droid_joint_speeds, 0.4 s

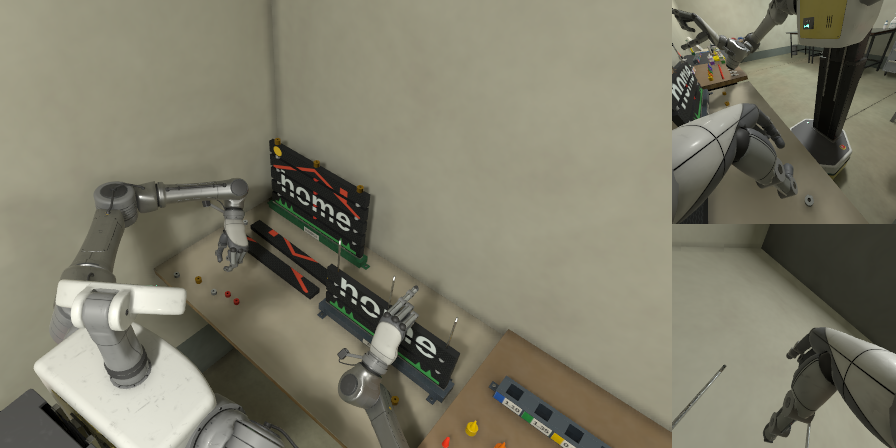R joints 19 59 -43 118 -77 -68 113, 601 -291 327, 99 -14 -1, 1 -1 100, 73, tips 9 -10 133, 16 111 135, 6 47 80, -11 43 71. L joints 69 61 -70 84 132 -97 -63, 537 302 147, -46 17 -87, 35 94 0, 15, tips 16 -29 122, 18 -73 123, 7 -47 80, -11 -43 71. Torso joints 699. Base. Camera -131 -519 1270, 62 39 -68, 56 -83 4

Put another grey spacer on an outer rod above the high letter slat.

[0.00, 0.00, 0.00, 0.00, 0.00, 0.00, 0.00, 0.30, 0.000, 0.000, 0.000, 0.000, 0.000, 0.000, 0.000, 0.000, 0.000, 0.000, 0.000, 0.000, -0.15, -0.01, -0.14, -0.21, -0.37, -0.36, -0.85, 0.86, 0.000, 0.000, 0.000, 0.000, 0.000, 0.000, 0.000, 0.000, 0.000, 0.000, 0.000, 0.000, 0.002, 0.000, 0.000, 0.000]
